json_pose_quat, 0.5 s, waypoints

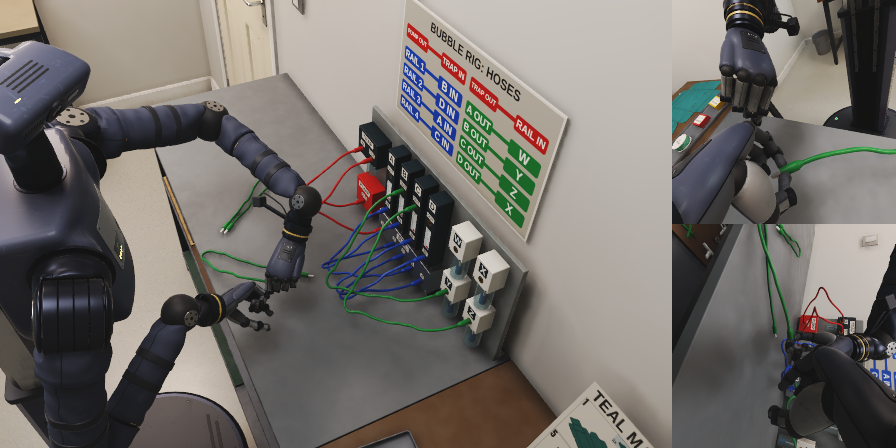R 367 -63 105, 67 -29 -68, 40 92 0, 11, tips 16 28 125, 16 65 126, 7 44 74, -10 40 67, -22 39 60. L 411 39 77, -13 9 -99, 58 82 0, 0, tips 18 -36 106, 19 -55 108, 7 -45 63, -10 -43 56, -22 -42 51. Base. Camera 273 -830 1157, 22 67 -71, 95 -31 0
{"right": {"position": [0.367, -0.063, 0.105], "rotation": [0.392, 0.188, 0.897, -0.082], "gripper": 0.011, "thumb": [0.016, 0.028, 0.125], "index": [0.016, 0.065, 0.126], "middle": [0.007, 0.044, 0.074], "ring": [-0.010, 0.040, 0.067], "little": [-0.022, 0.039, 0.060]}, "left": {"position": [0.411, 0.039, 0.077], "rotation": [0.078, -0.301, -0.950, -0.023], "gripper": 0.000, "thumb": [0.018, -0.036, 0.106], "index": [0.019, -0.055, 0.108], "middle": [0.007, -0.045, 0.063], "ring": [-0.010, -0.043, 0.056], "little": [-0.022, -0.042, 0.051]}, "base": [0.000, 0.000, 0.000]}

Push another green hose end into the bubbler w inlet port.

{"right": {"position": [0.370, 0.020, 0.102], "rotation": [0.386, 0.220, 0.891, -0.097], "thumb": [0.015, 0.029, 0.125], "index": [0.015, 0.065, 0.126], "middle": [0.007, 0.044, 0.073], "little": [-0.021, 0.039, 0.060]}, "left": {"position": [0.426, 0.030, 0.054], "rotation": [0.077, -0.250, -0.965, -0.019], "thumb": [0.020, -0.051, 0.098], "index": [0.022, -0.041, 0.099], "middle": [0.007, -0.045, 0.062], "ring": [-0.011, -0.043, 0.056]}}
